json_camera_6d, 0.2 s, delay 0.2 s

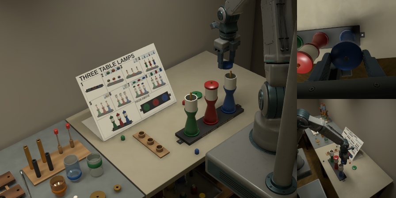R 330 -153 1691, 7 82 57, 79 -39 47, 58. Base. Camera 1899, -7 -82 -57
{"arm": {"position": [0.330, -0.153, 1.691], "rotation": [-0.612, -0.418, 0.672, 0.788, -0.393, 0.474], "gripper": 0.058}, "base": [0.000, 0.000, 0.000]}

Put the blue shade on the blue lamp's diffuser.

{"arm": {"position": [0.339, -0.145, 1.683], "rotation": [-0.612, -0.419, 0.671, 0.789, -0.393, 0.473], "gripper": 0.048}, "base": [0.000, 0.000, 0.000]}
